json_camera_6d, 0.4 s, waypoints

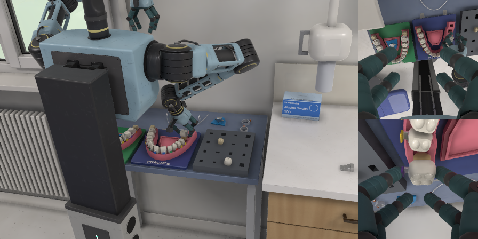R 29 39 1568, 29 56 78, -86 -20 46, 35, tips 19 -25 131, 19 26 131, -19 15 129, -19 -15 128. L -135 -358 1495, 8 86 50, 92 14 -38, 50, tips 19 33 131, 19 -33 131, -19 -33 131, -19 33 131. Base. Camera 913, -8 -86 -50
{"right": {"position": [0.029, 0.039, 1.568], "rotation": [-0.417, 0.803, -0.426, -0.862, -0.201, 0.465], "gripper": 0.035, "thumb": [0.019, -0.025, 0.131], "index": [0.019, 0.026, 0.131], "middle": [-0.019, 0.015, 0.129], "ring": [-0.019, -0.015, 0.128]}, "left": {"position": [-0.135, -0.358, 1.495], "rotation": [0.395, -0.488, 0.778, 0.915, 0.138, -0.378], "gripper": 0.050, "thumb": [0.019, 0.033, 0.131], "index": [0.019, -0.033, 0.131], "middle": [-0.019, -0.033, 0.131], "ring": [-0.019, 0.033, 0.131]}, "base": [0.000, 0.000, 0.000]}

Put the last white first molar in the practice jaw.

{"right": {"position": [0.031, 0.060, 1.579], "rotation": [-0.415, 0.803, -0.426, -0.864, -0.201, 0.462], "gripper": 0.020, "thumb": [0.019, -0.018, 0.129], "index": [0.020, 0.014, 0.128], "middle": [-0.019, 0.016, 0.129], "ring": [-0.019, -0.016, 0.128]}, "left": {"position": [-0.135, -0.358, 1.495], "rotation": [0.395, -0.489, 0.778, 0.915, 0.138, -0.378], "gripper": 0.050, "thumb": [0.019, 0.033, 0.131], "index": [0.019, -0.033, 0.131], "middle": [-0.019, -0.033, 0.131], "ring": [-0.019, 0.033, 0.131]}, "base": [0.000, 0.000, 0.000]}
